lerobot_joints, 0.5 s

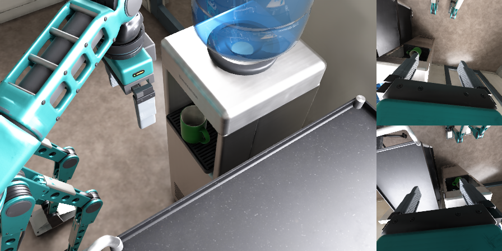R joints 11 123 17 113 -48 101 -151, 292 -349 1186, 0 0 -100, 0 100 0, 94. L joints 119 13 -83 96 -60 99 -93, 347 -11 1152, 0 0 -100, 0 100 0, 94. Torso joints 188. Camera 152 -746 1705, 30 48 -82, 85 -53 0
{"right_j1.pos": 11.4, "right_j2.pos": 123.1, "right_j3.pos": 17.4, "right_j4.pos": 113.4, "right_j5.pos": -47.5, "right_j6.pos": 100.6, "right_j7.pos": -150.5, "right_grip.pos": 100, "left_j1.pos": 118.8, "left_j2.pos": 13.3, "left_j3.pos": -83.4, "left_j4.pos": 95.7, "left_j5.pos": -60.4, "left_j6.pos": 99.4, "left_j7.pos": -93.4, "left_grip.pos": 100, "t1.pos": 188.0}

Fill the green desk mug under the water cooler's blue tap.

{"right_j1.pos": 11.4, "right_j2.pos": 122.7, "right_j3.pos": 16.7, "right_j4.pos": 114.3, "right_j5.pos": -48.1, "right_j6.pos": 99.9, "right_j7.pos": -150.3, "right_grip.pos": 100, "left_j1.pos": 118.4, "left_j2.pos": 13.4, "left_j3.pos": -83.8, "left_j4.pos": 96.3, "left_j5.pos": -60.8, "left_j6.pos": 98.7, "left_j7.pos": -93.2, "left_grip.pos": 100, "t1.pos": 238.7}
